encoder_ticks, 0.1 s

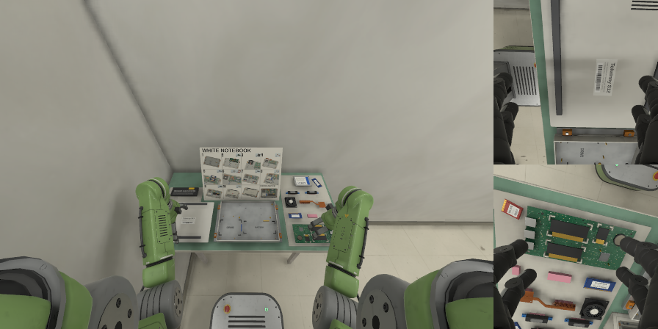R joints 26 -34 68 74 132 137 -1, 390 -331 106, 3 4 -100, -26 97 3, 96, tips 18 -57 147, 18 54 147, -18 54 147, -18 -54 147. L joints 18 -30 65 76 124 143 -74, 408 304 117, 0 0 -100, 100 0 0, 126, tips 18 74 147, 18 -74 147, -18 -74 147, -18 74 147. Torso joints 822. Base. Camera 113 0 818, 68 0 -74, 0 -100 0
2339,1666,2817,2888,3545,3602,2035,96,18,-57,147,18,54,147,-18,54,147,-18,-54,147,2256,1712,2784,2907,3458,3676,1202,126,18,74,147,18,-74,147,-18,-74,147,-18,74,147,822,0,0,2048

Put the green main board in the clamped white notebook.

2350,1658,2816,2887,3580,3579,1943,81,18,-51,147,18,43,147,-18,43,147,-18,-43,147,2256,1712,2783,2907,3458,3676,1203,126,18,74,147,18,-74,147,-18,-74,147,-18,74,147,822,0,0,2048
